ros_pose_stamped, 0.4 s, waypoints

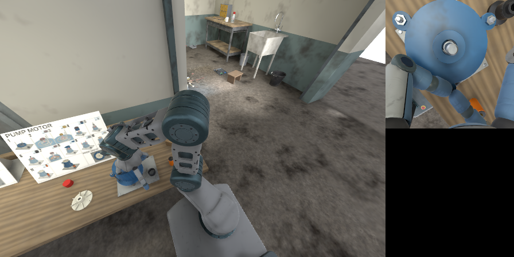R 393 279 133, 19 5 -98, 26 -96 0, 2, tips 0 -9 127, 124 0 138, 0 12 128, -124 0 137. Base. Camera 13 132 733, 62 -27 -74, -39 -92 0
pose: {position: {x: 0.3934, y: 0.2794, z: 0.1330}, orientation: {x: -0.986, y: -0.132, z: -0.096, w: 0.014}}
gripper: {position: 0.0018}
thumb: {thumb_x: 0.0000, thumb_y: -0.0092, thumb_z: 0.1270}
index: {index_x: 0.1243, index_y: 0.0000, index_z: 0.1379}
middle: {middle_x: 0.0000, middle_y: 0.0116, middle_z: 0.1276}
ring: {ring_x: -0.1243, ring_y: 0.0000, ring_z: 0.1371}
base: {forward: 0.0000, left: 0.0000, turn_left: 0.000}

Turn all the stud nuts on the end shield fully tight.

pose: {position: {x: 0.3921, y: 0.2780, z: 0.1330}, orientation: {x: -0.987, y: -0.125, z: -0.098, w: 0.012}}
gripper: {position: 0.0005}
thumb: {thumb_x: 0.0000, thumb_y: -0.0020, thumb_z: 0.1192}
index: {index_x: 0.1245, index_y: 0.0000, index_z: 0.1374}
middle: {middle_x: 0.0000, middle_y: -0.0026, middle_z: 0.1130}
ring: {ring_x: -0.1259, ring_y: 0.0000, ring_z: 0.1355}
